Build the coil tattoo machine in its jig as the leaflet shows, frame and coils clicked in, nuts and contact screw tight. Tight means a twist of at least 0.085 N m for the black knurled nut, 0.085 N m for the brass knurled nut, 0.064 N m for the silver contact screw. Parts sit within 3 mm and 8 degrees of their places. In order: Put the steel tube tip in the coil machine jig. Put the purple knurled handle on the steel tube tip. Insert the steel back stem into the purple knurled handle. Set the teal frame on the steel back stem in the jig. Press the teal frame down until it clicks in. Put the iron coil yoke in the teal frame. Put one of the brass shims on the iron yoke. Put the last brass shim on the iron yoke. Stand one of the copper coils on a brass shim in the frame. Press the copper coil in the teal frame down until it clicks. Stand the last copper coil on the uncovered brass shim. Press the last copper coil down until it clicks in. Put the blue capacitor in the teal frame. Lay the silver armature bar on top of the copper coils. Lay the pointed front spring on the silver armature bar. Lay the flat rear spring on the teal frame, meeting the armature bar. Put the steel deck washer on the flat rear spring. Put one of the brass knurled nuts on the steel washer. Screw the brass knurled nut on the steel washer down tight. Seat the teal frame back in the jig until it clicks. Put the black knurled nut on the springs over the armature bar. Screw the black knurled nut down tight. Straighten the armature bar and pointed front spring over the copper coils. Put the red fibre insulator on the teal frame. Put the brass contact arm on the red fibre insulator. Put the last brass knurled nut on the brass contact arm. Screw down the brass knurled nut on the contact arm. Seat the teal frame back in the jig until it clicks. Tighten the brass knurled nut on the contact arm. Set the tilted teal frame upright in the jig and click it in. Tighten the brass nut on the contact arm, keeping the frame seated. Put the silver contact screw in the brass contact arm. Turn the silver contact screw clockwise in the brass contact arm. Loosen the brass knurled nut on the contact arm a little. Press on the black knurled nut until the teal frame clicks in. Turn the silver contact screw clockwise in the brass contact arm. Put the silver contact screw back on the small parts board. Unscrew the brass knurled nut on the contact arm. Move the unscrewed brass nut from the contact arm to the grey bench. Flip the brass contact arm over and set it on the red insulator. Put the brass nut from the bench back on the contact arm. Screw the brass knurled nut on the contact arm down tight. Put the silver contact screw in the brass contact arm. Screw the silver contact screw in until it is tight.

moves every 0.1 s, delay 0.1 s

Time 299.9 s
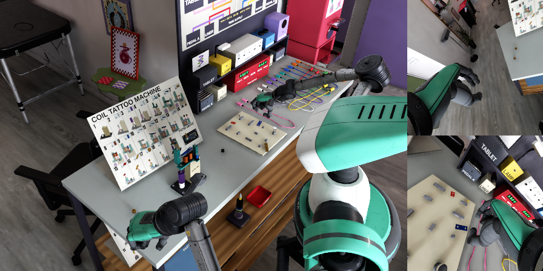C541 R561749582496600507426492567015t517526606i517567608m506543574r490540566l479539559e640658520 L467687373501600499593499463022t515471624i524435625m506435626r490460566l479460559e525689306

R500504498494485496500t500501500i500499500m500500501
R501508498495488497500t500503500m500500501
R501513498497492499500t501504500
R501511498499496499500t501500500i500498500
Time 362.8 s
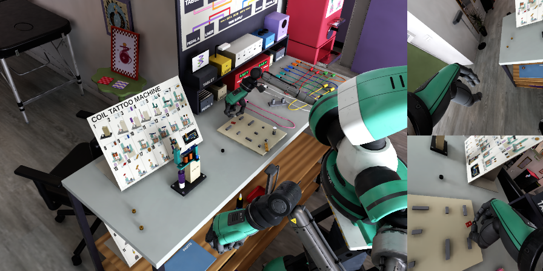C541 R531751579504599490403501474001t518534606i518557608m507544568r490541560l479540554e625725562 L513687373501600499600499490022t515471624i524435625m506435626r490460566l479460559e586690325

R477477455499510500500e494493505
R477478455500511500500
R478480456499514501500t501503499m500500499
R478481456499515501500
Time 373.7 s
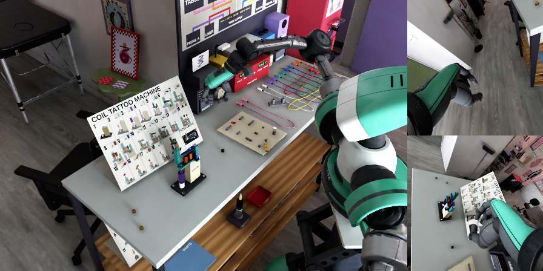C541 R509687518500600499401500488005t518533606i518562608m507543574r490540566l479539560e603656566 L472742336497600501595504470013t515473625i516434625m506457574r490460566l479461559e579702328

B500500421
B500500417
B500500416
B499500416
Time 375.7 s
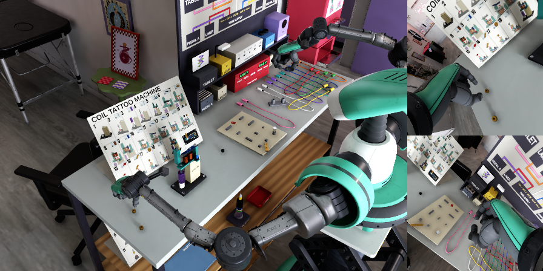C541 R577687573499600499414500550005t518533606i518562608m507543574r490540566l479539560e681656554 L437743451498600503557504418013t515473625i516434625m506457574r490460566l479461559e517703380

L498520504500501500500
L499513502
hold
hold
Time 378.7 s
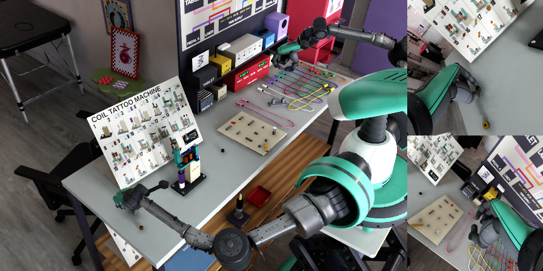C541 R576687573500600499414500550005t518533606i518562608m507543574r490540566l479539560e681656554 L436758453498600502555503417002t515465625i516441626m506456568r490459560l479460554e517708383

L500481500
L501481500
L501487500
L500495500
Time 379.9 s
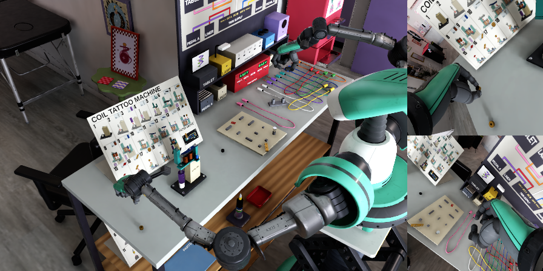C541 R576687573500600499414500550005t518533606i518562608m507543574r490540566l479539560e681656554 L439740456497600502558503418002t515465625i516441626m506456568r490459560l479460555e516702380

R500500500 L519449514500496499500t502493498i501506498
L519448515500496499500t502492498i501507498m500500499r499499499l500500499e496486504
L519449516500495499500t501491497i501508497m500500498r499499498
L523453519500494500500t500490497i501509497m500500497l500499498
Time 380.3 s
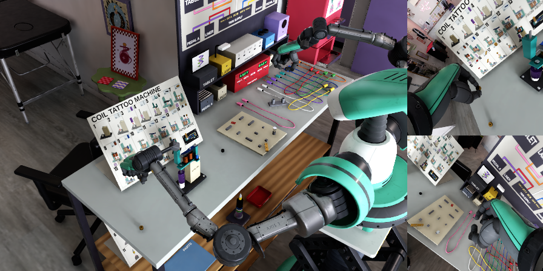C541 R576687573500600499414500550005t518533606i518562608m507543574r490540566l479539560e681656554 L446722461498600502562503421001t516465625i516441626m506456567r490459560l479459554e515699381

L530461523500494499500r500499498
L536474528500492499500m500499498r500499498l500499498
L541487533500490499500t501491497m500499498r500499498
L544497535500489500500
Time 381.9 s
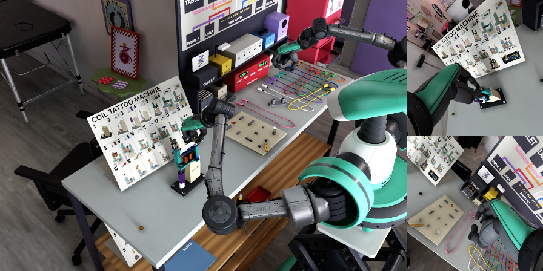C541 R576687573500600499414500550005t518533606i518562608m507543574r490540566l479539560e681656554 L490713495498600502586503449002t515464624i516441626m507455564r490457557l478458552e510699403

Lm500500503l501501502
L499500499
L498501499
L497502500501499500500
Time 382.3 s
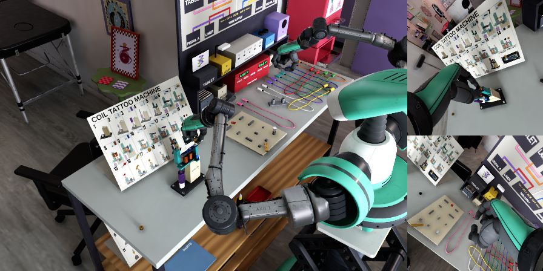C541 R576687573500600499414500550005t518533606i518562608m507543574r490540566l479539560e681656554 L490713495498600502586503449001t516465625i516441626m507456568r490458560l479460554e510699403

L497502501
L498502500
hold
hold
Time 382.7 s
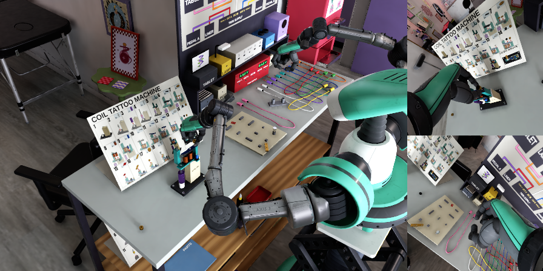C541 R576687573500600499414500550005t518533606i518562608m507543574r490540566l479539560e681656554 L489714496498600503586503449001t516465625i516441626m507456568r490458560l479460554e510700403

L501500500
hold
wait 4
L500500500500501500500
L500501500
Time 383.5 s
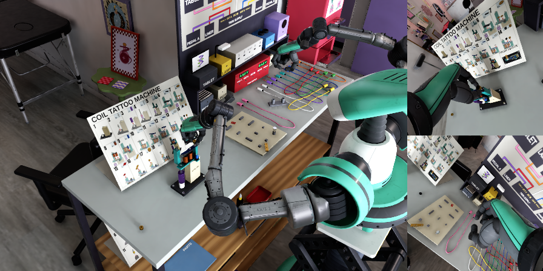C541 R576687573500600499414500550005t518533606i518562608m507543574r490540566l479539560e681656554 L489714496498600503586503449001t516465625i516441626m507456568r490458560l479460554e510700403

L500502499
L501503499
L500504500
hold
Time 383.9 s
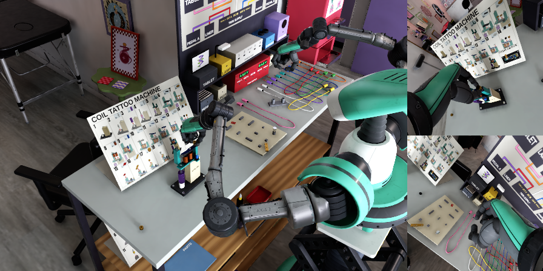C541 R576687573500600499414500550005t518533606i518562608m507543574r490540566l479539560e681656554 L489715495498600503586503449002t516465625i516441626m507456568r490458560l479460554e510700402

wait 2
L500500500t500497499i500502499
Lt500501500i500501500
Li500499500
L500500500499500500500t500501500i500498500
Lt500502500i500497500
Lt500503500
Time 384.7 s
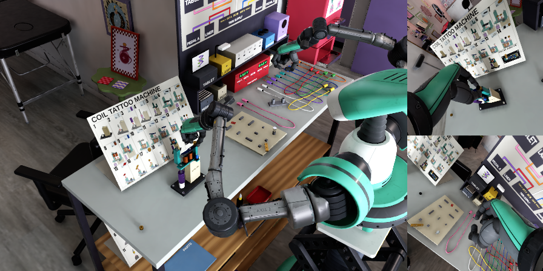C541 R576687573500600499414500550005t518533606i518562608m507543574r490540566l479539560e681656554 L489716496498600502586503449004t516467625i516440626m507456568r490458560l479460554e510700403

Lt500502500
Lm500500502r500500502l500500502
Lt500499500r500501504l500501504
L501499501m500499503r500501505l500501504
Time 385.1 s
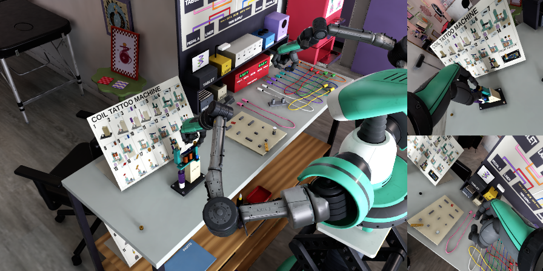C541 R576687573500600499414500550005t518533606i518562608m507543574r490540566l479539560e681656554 L489716496498600502586503449007t515469625i516438626m507456568r490458560l479460555e510700403

L502500502499500501500m500500502r500501503
L502500503m500500502r500500502l500500502
L502500502499500501500m499500502
Li499501499r500500501
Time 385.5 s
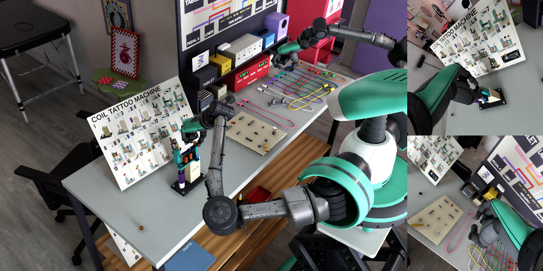C541 R576687573500600499414500550005t518533606i518562608m507543574r490540566l479539560e681656554 L489716496497600501586503449007t515468625i516438626m507456571r490460565l478461559e510700404

Lm500500502
hold
hold
Lt499496499i500502500m500501501
Lt499493499i500504500
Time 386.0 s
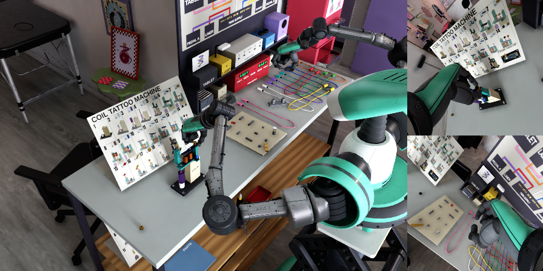C541 R576687573500600499414500550005t518533606i518562608m507543574r490540566l479539560e681656554 L489716496497600501586503449006t515468625i515439625m507456574r490460566l478461560e510700404

Lt500494500
Lt500498500i500501500
Lt501495498i501505498m500500498r500500499l501500499
Lt501493497i501507497m500500497r500500497l501500497
Lt501491497i501508497m500500497
Li501507498m500500497r500500497l501500497
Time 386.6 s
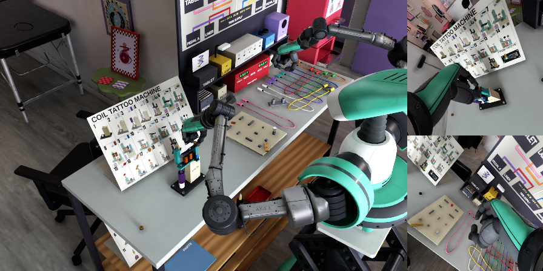C541 R576687573500600499414500550005t518533606i518562608m507543574r490540566l479539560e681656554 L489716496497600501586503449002t515465624i516441625m507457572r490460564l479461558e510700404

L500499500t501492498i501506499m500500497r500500497l501500498
Lt500494499i500504500m500500497l500500498
Lm500500497r500499498l500499499
Li501505499
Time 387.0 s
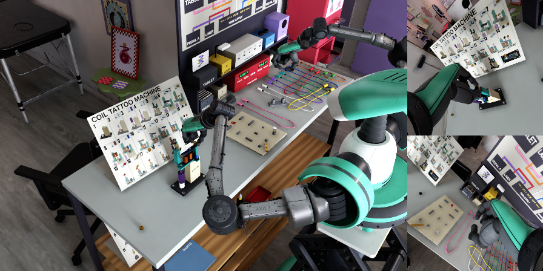C541 R576687573500600499414500550005t518533606i518562608m507543574r490540566l479539560e681656554 L490715496497600501586503449002t515465625i515440626m507456568r490460560l479461555e510700404

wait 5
Lt501497499i501503499m500500501r500500501l500500501
Lt500504500i500496500m500500502r500500502l500500502
Lt500505500i500495500m500500503r500500503
Lm500500503l500500502
L500500500t501502500i499498500m500500503r500500502l501500502
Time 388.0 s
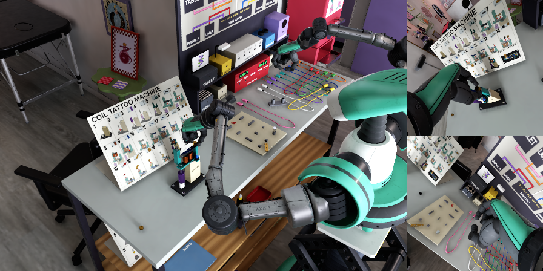C541 R576687573500600499414500550005t518533606i518562608m507543574r490540566l479539560e681656554 L489715497497600501586503449006t515468625i516438626m507456569r490459562l479460556e510700404

Lr500500502
Lt501499500i499501500m500500502l500500502
Lt501495499i500505499r500500502
Lt501491499i501509499
Lt500488498i501511498m500499501
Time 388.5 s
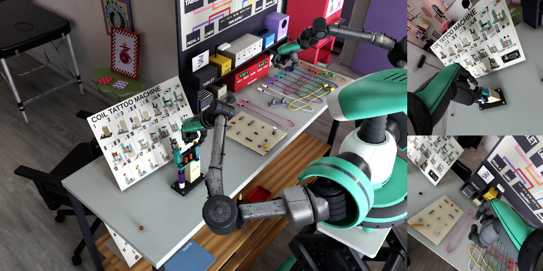C541 R576687573500600499414500550005t518533606i518562608m507543574r490540566l479539560e681656554 L489716497497600501586503449007t516469625i515437626m507456573r490459565l479460559e510700404

Lt498491498i501509498l501500501
Lt498491498i502509498
Lt497491498
Li503509498m500500501
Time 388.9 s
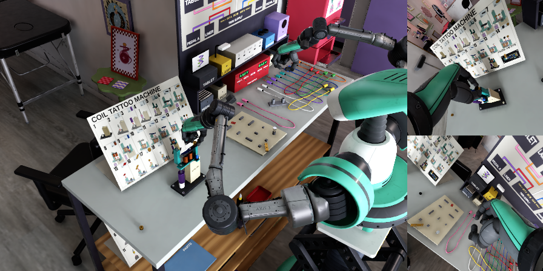C541 R577687573500600499414500550005t518533606i518562608m507543574r490540566l479539560e681656554 L490715497497600501586503449002t515465625i516441626m507456574r490459566l479460560e510700404

Lt497490498i504509497r500500501
Lt497489498i504510497
Lt497488498i503510497
hold
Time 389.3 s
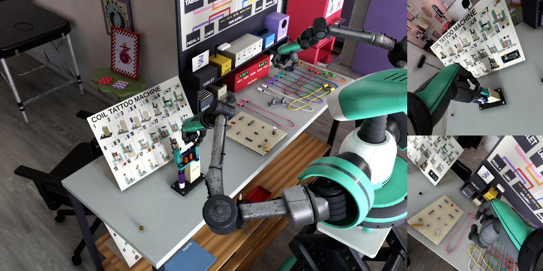C541 R577687573500600499414500550005t518533606i518562608m507543574r490540566l479539560e681656554 L490715497497600501586503449001t512465625i521443626m507456575r490459567l479460560e510700404

Lt500488498i501509498
Lt496497499i503500500
Lt494500499i505498500
Lt495501499i504496500
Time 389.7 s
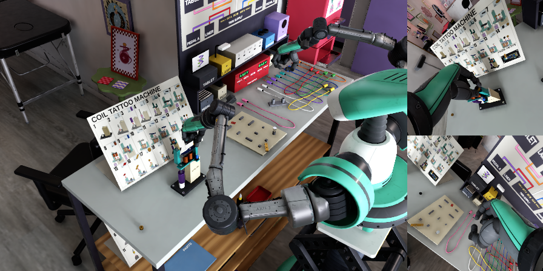C541 R577687573499600499414500550005t518533606i518562608m507543574r490540566l479539560e681656554 L490715497497600501586503449000t507462626i525446626m507456575r490459567l479460560e510700404

Lt499504500i500495500
Lt506506500i494494500
Lt511507500i489494500
Lt512505500i490496500
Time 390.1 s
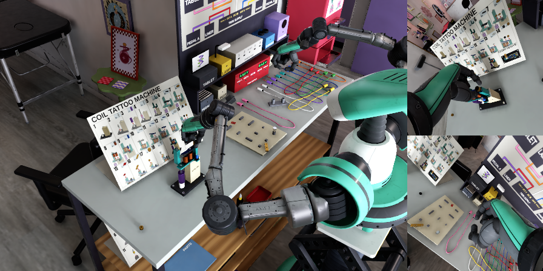C541 R576687573500600499414500550005t518533606i518562608m507543574r490540566l479539560e681656554 L489716497497600501586503449004t506466625i524439626m507456575r490459567l479460560e510700404

Lt508500500i494501500
Lt503493499i498507499
Lt501489498i501511498
Lt498490498i501510498
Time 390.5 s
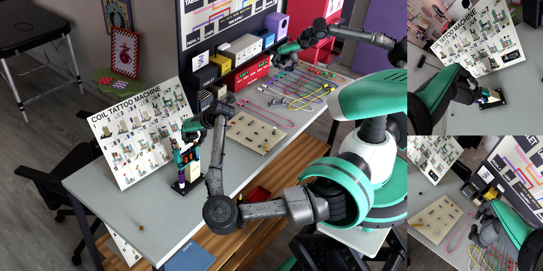C541 R576687573500600499414500550005t518533606i518562608m507543574r490540566l479539560e681656554 L489716497497600501586503449005t516468625i516439626m507456575r490459567l479460560e510700404

Lt498491498
Lt498491498i502508498
Lt498491498
Lt498490498i504509497
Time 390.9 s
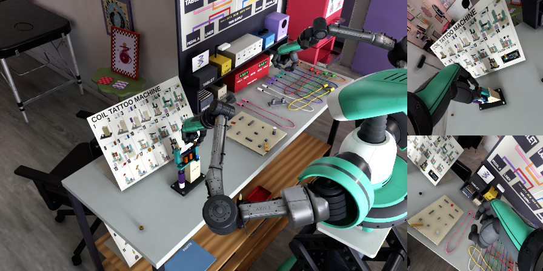C541 R576687573500600499414500550005t518533606i518562608m507543574r490540566l479539560e681656554 L490715497497600501586503449002t514465625i516441626m507456575r490459567l479460560e510700404

Lt498489498i504510497
Lt498488498i504510497
Lt499488498
Lt500488498i501509498
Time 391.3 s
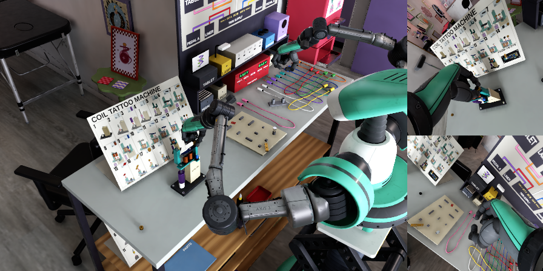C541 R577687573500600499414500550005t518533606i518562608m507543574r490540566l479539560e681656554 L490715497497600501586503449000t509464625i523444626m507456575r490459567l479460560e510700404

Lt497497499i502501500
Lt495499499i503499500
Lt494501499i504497500
Lt497502500i502496500
